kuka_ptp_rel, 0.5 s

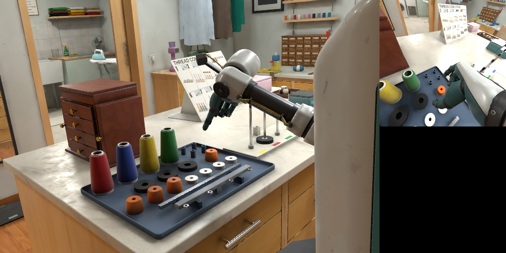R joints 24 49 97 26 -79 76, 551 -524 138, 42 20 -88, 43 -90 0, 45, tips 15 6 125, 15 88 126, 6 43 74, -10 40 66, -22 39 59. Torso joints 339. Base. Camera 33 276 416, 56 -77 -29, -82 -57 -7

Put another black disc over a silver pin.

PTP_REL {A1 3.70, A2 -21.00, A3 0.90, A4 -16.80, A5 -3.19, A6 -7.62}
GRIP(44.8)
